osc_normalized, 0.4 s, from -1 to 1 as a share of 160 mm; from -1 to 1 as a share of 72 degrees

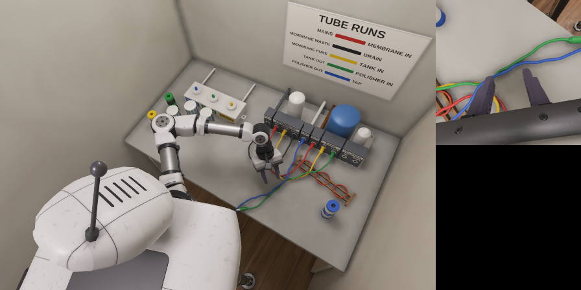R 515 -254 912, -42 -24 -88, -50 86 0, 44. Base. Camera 105 -271 1993, 43 22 -87, 20 -97 -15

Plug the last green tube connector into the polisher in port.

[-0.271, 0.194, -0.016, 0.002, 0.002, -0.421, 0.20, 0.000, 0.000, 0.000]
